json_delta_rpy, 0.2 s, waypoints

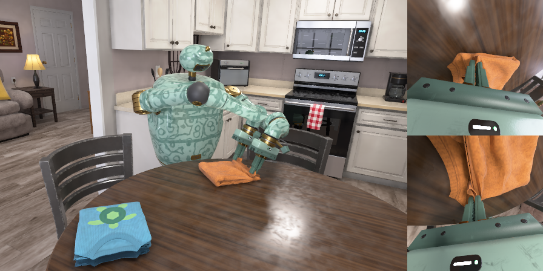R 394 74 951, -3 -42 -91, -8 -90 42, 3. L 541 52 954, -5 -42 -91, -9 -90 42, 4. Base. Camera 1316 -637 1419, -82 48 -30, 49 87 4

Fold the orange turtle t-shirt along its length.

{"right": {"position": {"x": 0.1, "y": 3.8, "z": -0.4}, "rotation": {"roll": 0.7, "pitch": -0.1, "yaw": 0.0}, "grip": 0.04}, "left": {"position": {"x": 0.0, "y": 3.8, "z": -1.5}, "rotation": {"roll": 1.5, "pitch": -0.2, "yaw": 0.0}, "grip": 0.05}}
